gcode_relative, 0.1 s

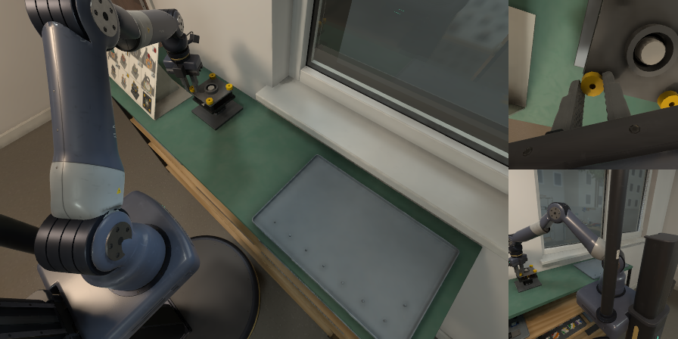R 515 372 124, 1 0 -100, 54 -84 0, 24. Base. Camera 207 -304 691, 32 40 -86, 70 -71 -7

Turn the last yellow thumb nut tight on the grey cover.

G91 G1 X0.2 Y1.1 Z0.0 A0.0 B0.2 C-12.6 S18.3
